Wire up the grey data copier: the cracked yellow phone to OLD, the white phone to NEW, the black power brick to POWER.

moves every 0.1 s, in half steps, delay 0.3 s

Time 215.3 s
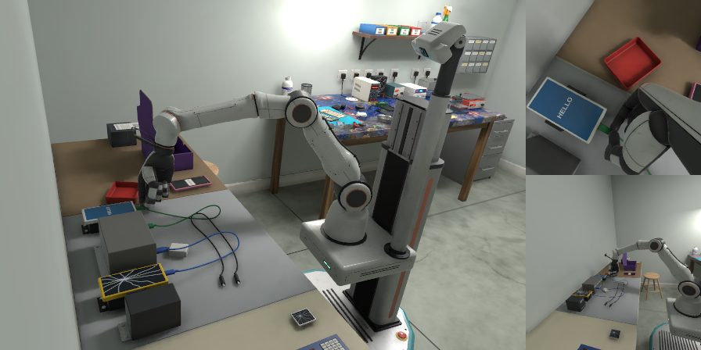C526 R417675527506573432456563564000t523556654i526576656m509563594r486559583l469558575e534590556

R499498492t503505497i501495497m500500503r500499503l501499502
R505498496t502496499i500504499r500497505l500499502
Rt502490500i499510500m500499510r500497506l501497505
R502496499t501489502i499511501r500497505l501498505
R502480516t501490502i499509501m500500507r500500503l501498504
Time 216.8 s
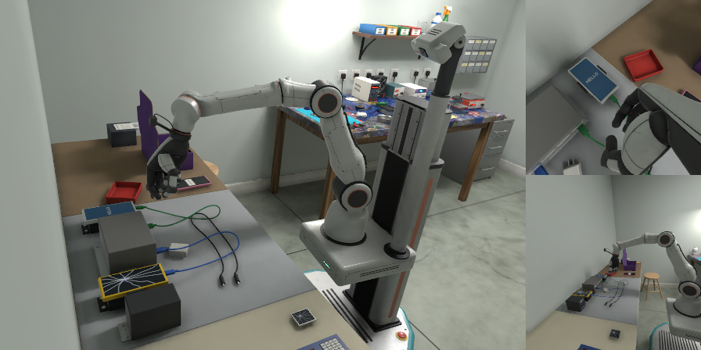C526 R437658513517581444429549551007t525546655i525588657m509562605r486557593l470556585e555578553

R567498435504468516500
R567496435501466514500
R567498435501466514500
R566498433501466514500
R565498436499468515500
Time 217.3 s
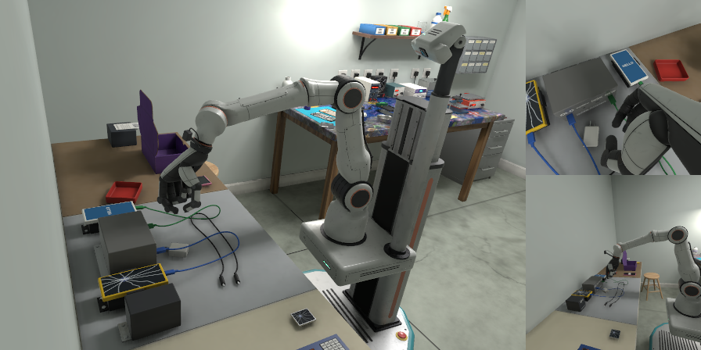C526 R455658495521587455411536527007t525546655i525588657m509562605r486557593l470556585e570573552

R566498433497468514500
R565498436497466514500
R565500436497466514500
R562506438497468514500
R550530451504474511500
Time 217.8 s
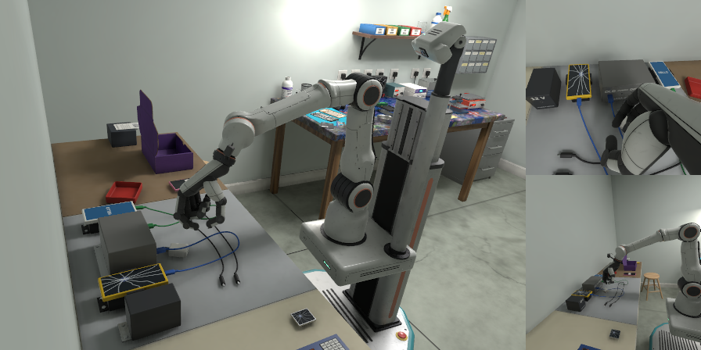C526 R471658479521590462403523500007t525546655i525588657m509562605r486557593l470556585e579572554

R534552465513480510500
R519558482514488508500
R507546495510496505500
R501524502505500502500
R499506503502500499500
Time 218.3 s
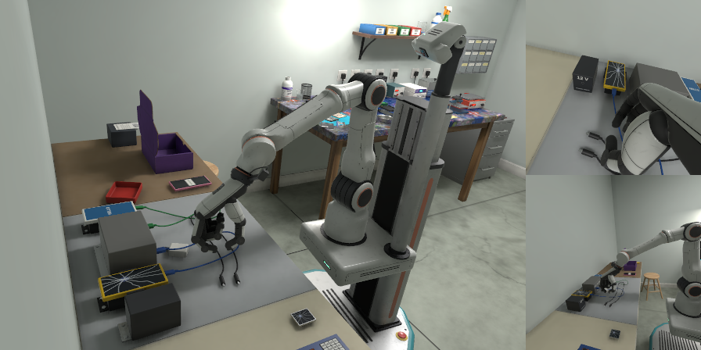C526 R484666466518595474404512477007t525546655i525588657m509562605r486557593l470556585e583571554

hold
hold
R501508491505500502500
R500518478512500504500
R500526472517498504500
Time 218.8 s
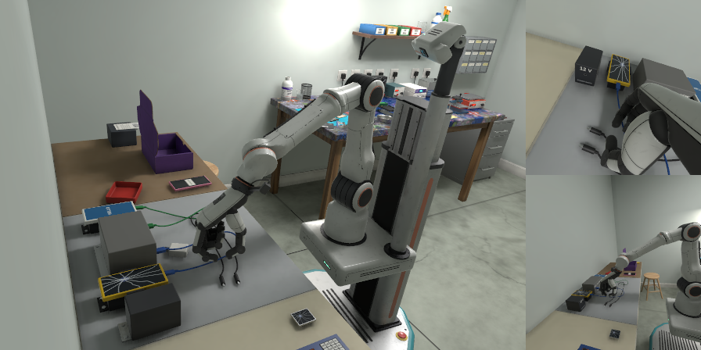C526 R484671466518596478404512476007t525546655i525588657m509562605r486557593l470556585e581572552

R500526472517498504500
R500530478512498504500
R501532487508498503500
R500528496
R503520501500500500500
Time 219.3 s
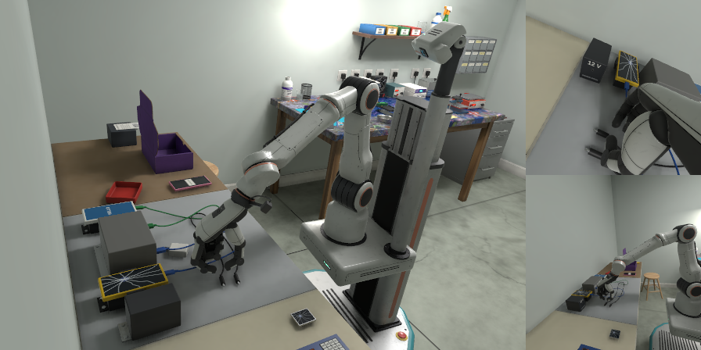C526 R484677460515598490404512477007t525546655i525588657m509562605r486557593l470556585e576573546

R501512504
hold
hold
Rt500502500i500498501
Rt500504500i500496501
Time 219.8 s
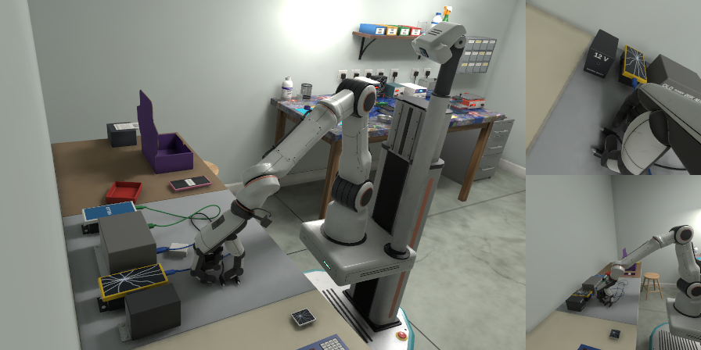C526 R484683459514599493404512476006t525546655i525587656m509562605r486557593l470556585e573574543

Ri500495500
Rt499504500i500495500
Rt500504500i501495500
Rt500498499i501495500
Ri501495500
Rt500502498i500497498
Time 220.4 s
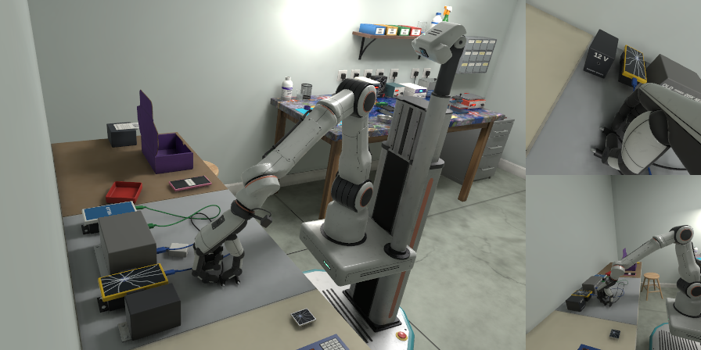C526 R484683459514599492404512476000t524551655i526582657m509562605r486557593l470556585e573574543

Rt500506499i500498498m500500498r500500498l501500498
Rt500506499i500498498m500500497r500500497l501500497
R501494502m500500496
R501472502r499501498l500501498
R499446503500502500500t501505498i501496498m500500497r499501498l500501498
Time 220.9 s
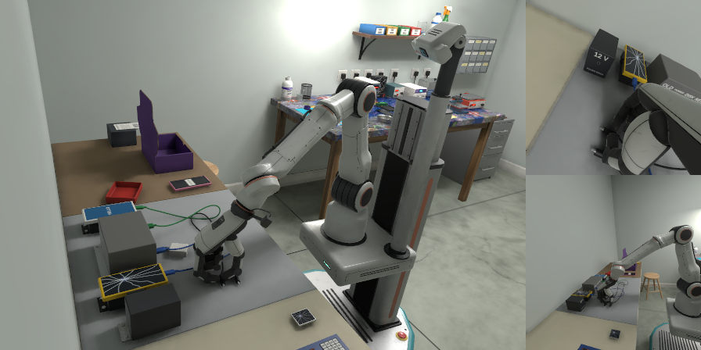C526 R484684459515599493404512476000t524551654i526578656m509562604r486557592l470556584e573574543

R494426507500508500500i501495498r500501497
R489422511502514499500
R479444519502522499500t501506498i501494497m500500498r500501498l500500498
R471474526502530499500t501507497i501493496
R470492529502536499500
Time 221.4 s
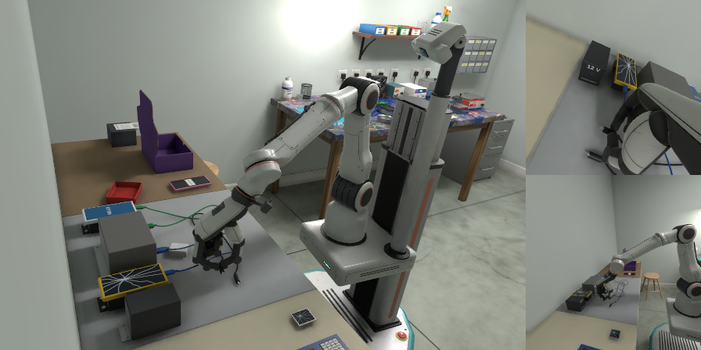C526 R482669460514599492402512482000t525552654i526578657m509562599r486558588l470557580e576573546

R470498529500536500500t501509497i502492496m500500498r500500498l501500499
R470500529500536500500
R468500529502536499500t501510496i502490495m500500498l501501499
R468500529503536501500
R470500527503534501500t501510495i501489494m500500498r500501498l500501499
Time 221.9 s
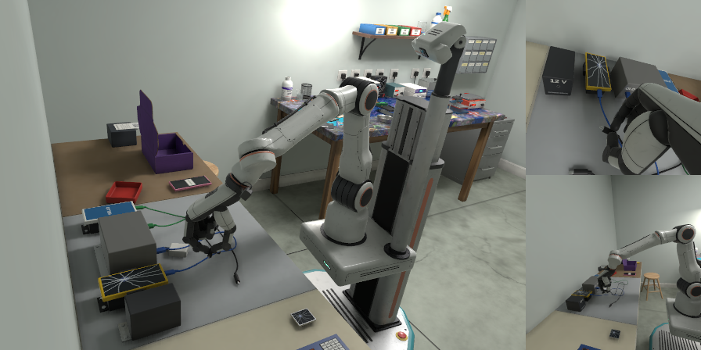C526 R475666466512599488401513511000t525553655i527578657m509562597r486558586l470557578e574573545

R470500527502536499500
R468500529502536499500t501512494i502488493l500500499
R470500529502536499500
R470498527502536499500t501513494i503487493m500501499r499501498l500500499
R470498527502534499500
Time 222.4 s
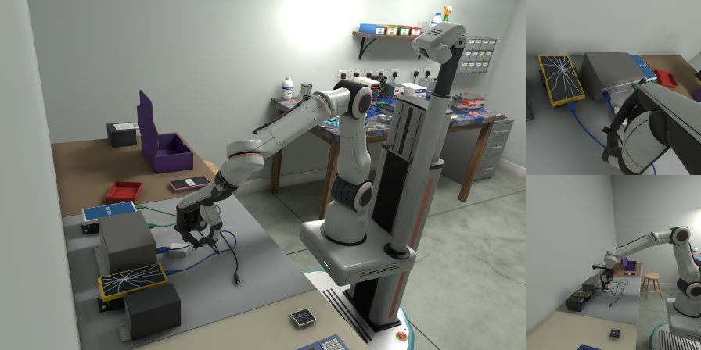C526 R466666473507599485411514544000t525553655i526578657m510562594r486559584l469558577e569575541

R470500529502534499500t501514493i502486491m500501498l501501498
R470500529500536500500
R470498527500536500500t502515492i503485491m500500498r500501499
R470498527502534499500
R469502525502534499500t502516492i503484491m500500498r500501498l500500499
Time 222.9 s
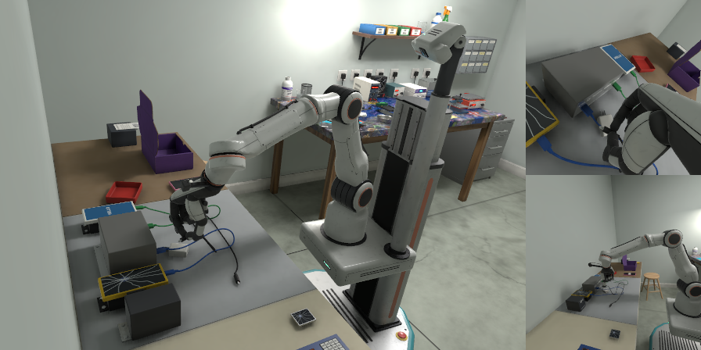C526 R458666481503599483431514571000t524553655i526578657m510564593r485560582l469559575e562578536

R463514514500528500500
R456526502500520500500t502517490i498484490l500500499
R461530494502512499500
R472526489
R484512493
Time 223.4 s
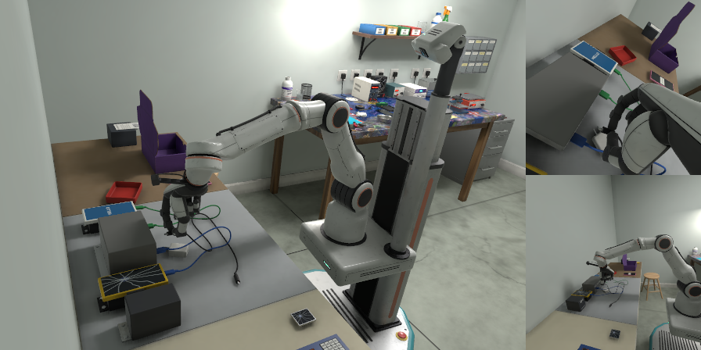C526 R448668486498599483456514588000t525553655i532577657m510564590r486561581l469559573e552584531

hold
R501496504499500503500
hold
hold
R497500497498498505500
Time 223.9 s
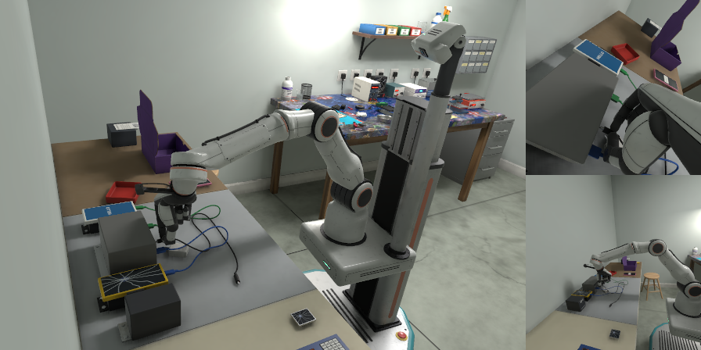C526 R442673484498599484459514590000t524553655i526577656m510564590r486561580l469559573e545590527

R492502497495498508500
R490502497496498506500
R490498495
R490498495
R490498495t504518490i503485491m500501499r500501499l500501499
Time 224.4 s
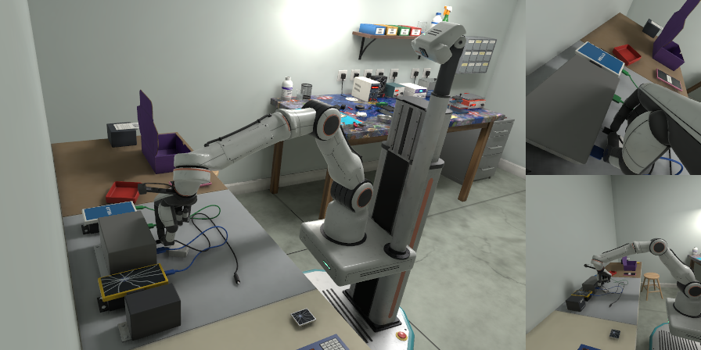C526 R441673484494598482457514589000t524553655i526577656m510564590r486561580l469559573e546589527

hold
hold
hold
hold
R494498496
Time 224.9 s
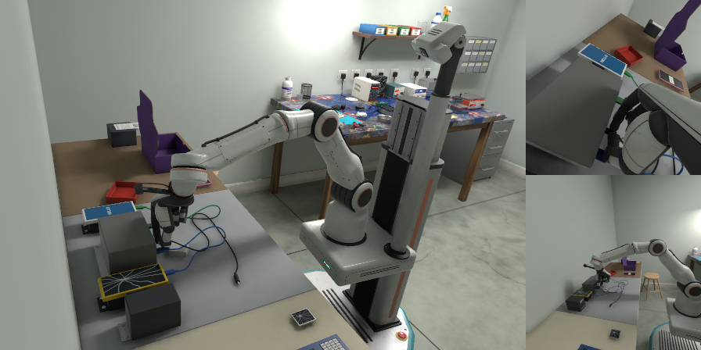C526 R439673483493598481457514589000t523553655i528577656m510564589r486562580l468560572e545590527

R489498494
R486498492
R486498492
Rt506518490
R492498495t505517491i502484490
hold
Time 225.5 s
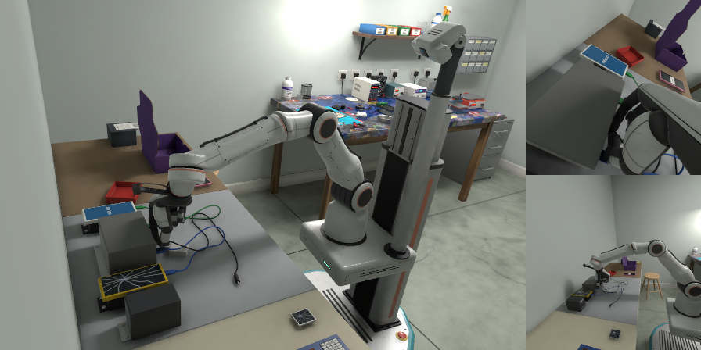C526 R438673482493598481457514589000t522553655i528577656m510564589r486562580l468560572e544591526

hold
R495500498
Rt504513494i502487493
R497500499t502505498i501495498
R500500500t500499500i500501500
hold
R501498502500500500500t500498500i500502500
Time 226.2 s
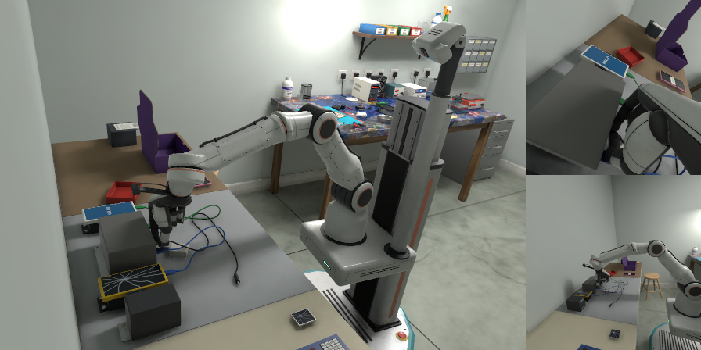C526 R437673482493598481457514589000t521553655i526578657m510564589r486562580l468560572e543591526

R507476508t500497500i499503500
R515452511500496500500t501494500i499507500m500499502r500499502l500499502
R528440506499486503500t502495500i499507500m500499508r500500505l501497506
R542446499498474505500t503497500r500499506l501498504
R552458491496466506500m499500509r500495506l501498507
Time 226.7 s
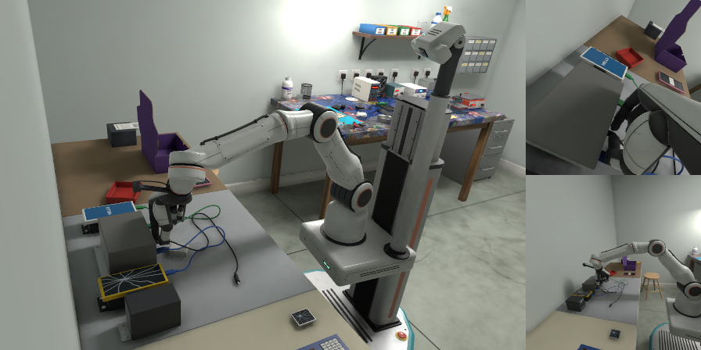C526 R438670482493598481457514589001t521550655i526581657m510564589r486562580l468560572e544590526

R553470488496464506500m499500503r500497507l500500504
R553484488495464504500m499500503r500498506l500501504
R554492490495464504500m500500503r500501504l501500502
R552496491495464504500r500500503l501500502
R554496490493464505500m500500503l501499501
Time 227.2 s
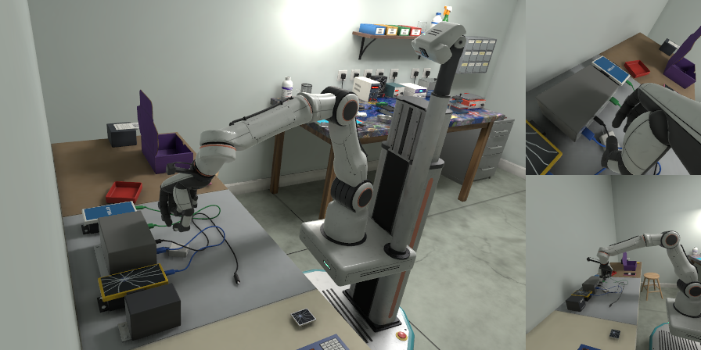C526 R450659480494597477433513573008t524546655i525587657m509563599r486557590l469557581e559579536

R553498488493464505500m500500503l500499501
R553498488493464503500l500499501
R551498489493464503500m500499502
R552498491493464503500l501499501
R551498489492464501500
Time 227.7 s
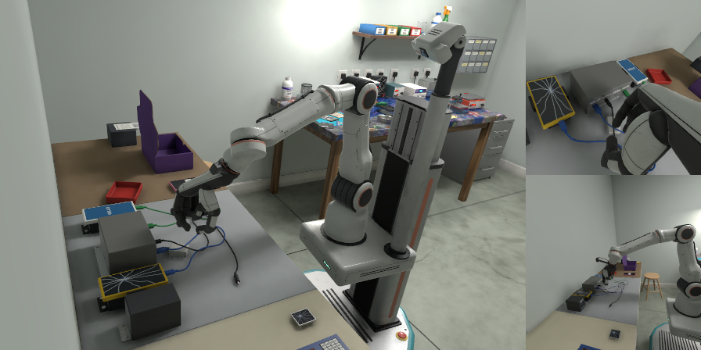C526 R465658476499596471412512545008t524546655i525588657m509562604r486557593l469556583e574573547

R551496489492464501500
R550496489491464499500
R551498489491464499500
R549500488493464498500
R547506488495464498500
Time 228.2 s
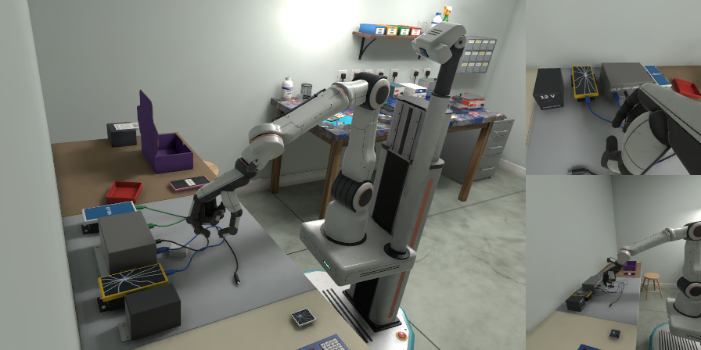C526 R479658472507594467401512511007t524546655i525588657m509561605r486557594l470555584e586571556

R541530489502470499500
R531552490509476501500
R518558495513486501500
R504546500513494501500
R501526502507498502500
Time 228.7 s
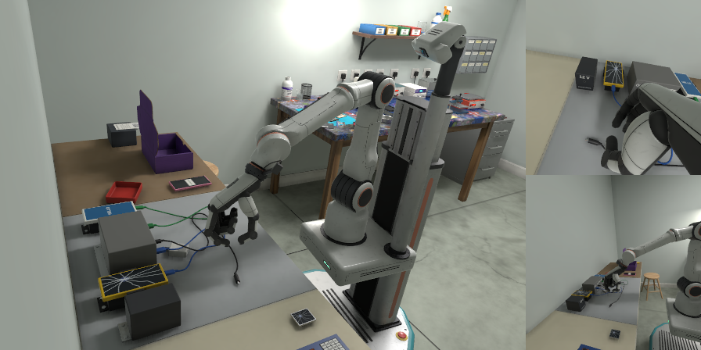C526 R492663468518594470403512480007t524546655i525588657m509561605r486557594l470555584e591571560

hold
hold
R501498502500502500500
hold
hold
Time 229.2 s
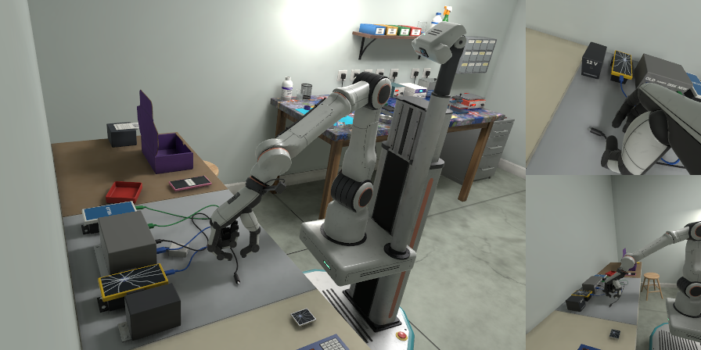C526 R494671468518596478404512476007t524546655i525588657m509561605r486557594l470555584e587571557

R500508489507500502500
R500518478514498503500
R503524473517498504500
R501524474515500505500
R501528480512500504500
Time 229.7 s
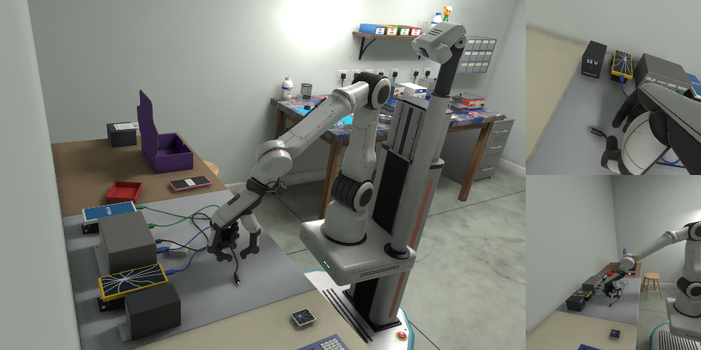C526 R494673467517597481403512477007t524546655i525588657m509561605r486557594l470555584e587571556

R502532489509498501500
R502530495
R500522500501500502500
R501512502
hold
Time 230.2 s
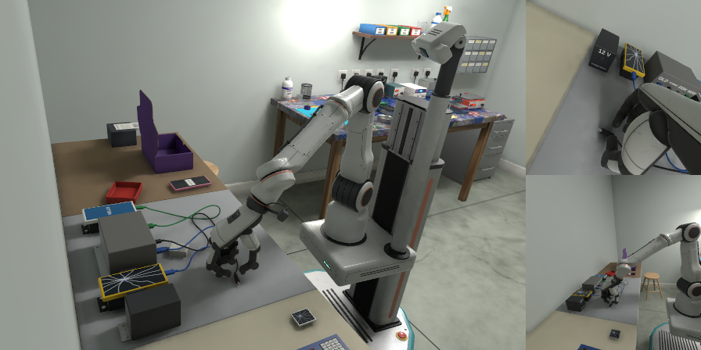C526 R494682462515599493404513477007t524546655i525588657m509561605r486557594l470555584e579572548

hold
Rt501505500i501495500
hold
Ri500495500
Rt500503500i500495500
Rt499497500i500495500
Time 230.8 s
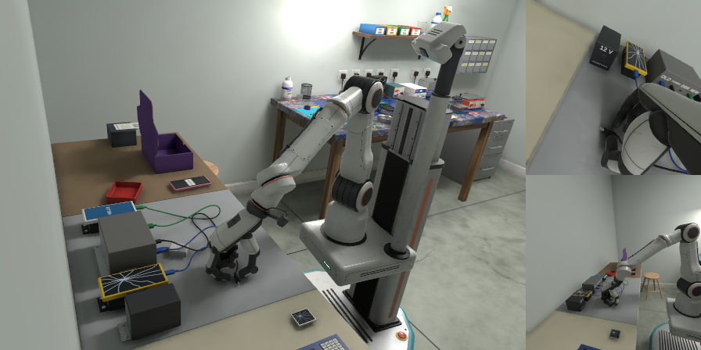C526 R493683462514599493403512477003t524548655i526585657m509561605r486557594l470555584e579572547

Rt500497500i501495500
Ri501495500
Ri500495500
Rt500506498i500497498m500500499r500500499l500500499
Rm500500497r500500497l500501498
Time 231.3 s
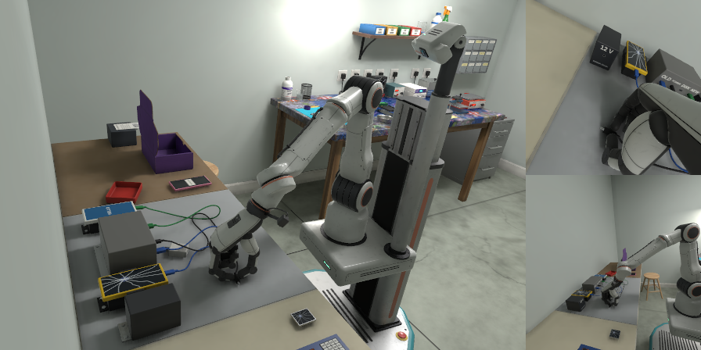C526 R494683462514599493403512477000t524549655i526579657m509561605r486557594l470555584e579572547

Rt500507498i500498498l500501497
Ri501496498m500500497r500501497
R501484502t501505499i501495498m500500498r500501497l501500498
R501460502t501505498m500500497l501500498
R497434499498504501500t501506498i501494497r500500498
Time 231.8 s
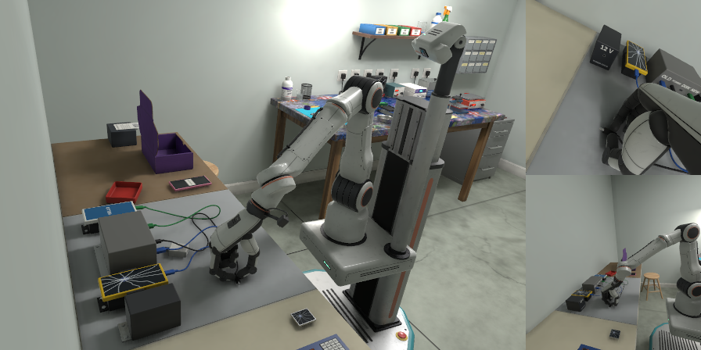C526 R494684462514599493403512477000t524550654i526577656m509561602r486557591l470556582e579572547

R495422493500510500500t501507497i501493496m500500498l500501498
R493432488500520500500i501492496m500501498r499501498
R489462483502528499500
R488486479501534497500t501509497i502491495m500500498r500501498l500500499
R486496475501536497500
